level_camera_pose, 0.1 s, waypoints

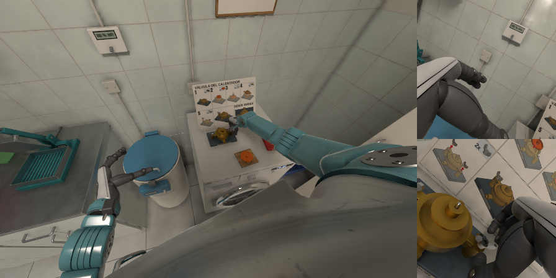R 150 664 599, -1 100 3, -26 -3 96, 22, tips 16 20 107, 17 71 108, 6 43 74. L -234 391 222, 45 33 83, 85 12 -51, 96, tips 15 12 123, 21 -106 124, 4 -106 125. Base. Camera 725, 0 78 62, 100 0 0
R538666400499600503474497596022t500500500i500500500m500500500 L442598305545533583585512449096t500500500i500500500m500500500 B500500500

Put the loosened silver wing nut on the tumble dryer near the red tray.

R538666400499600504474496596018t501503499i500498500m500500501
